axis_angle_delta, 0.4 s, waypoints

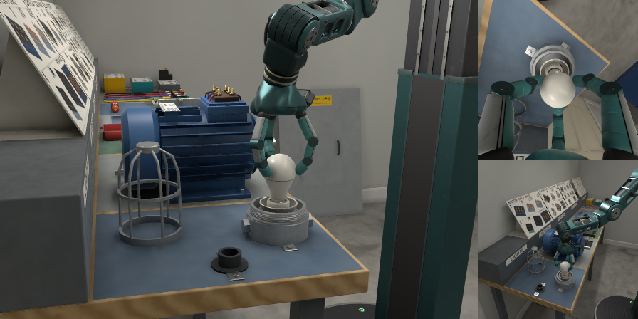R 497 239 129, 3 17 -99, 12 98 17, 52, tips 0 -35 152, 30 17 152, -29 17 152. Base. Camera 928 1007 387, -40 -88 -27, -91 41 2

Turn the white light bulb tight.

position: 0.0 0.1 0.0; rotation: 0.01 0.00 -1.00 49.3; gripper: 3.7; thumb: 0.0 0.9 -0.2; index: -1.1 -0.6 -0.3; middle: 1.1 -0.6 -0.4
base: 0.0 0.0 0.0
